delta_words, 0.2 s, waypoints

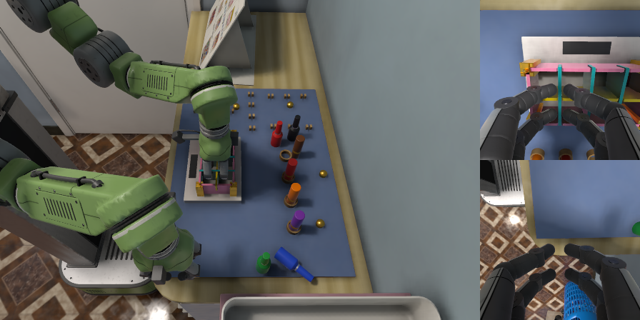R -109 572 138, 0 100 0, 100 0 1, 11, tips 18 -14 147, 18 13 146, -18 14 146, -18 -14 146. L -40 610 380, 0 100 -1, 1 1 100, 7, tips 19 11 145, 18 -12 145, -18 -11 146, -18 12 146. Base. Camera 1570, 2 83 55, 100 -2 0

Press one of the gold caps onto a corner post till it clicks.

R right 0 tipaway 0 open 1t500500500i500499500m500500500r500500500 L left 1 up 19 near 1 tipaway 0 open 1t500501500i500499501m500498501r500501500 B500500500
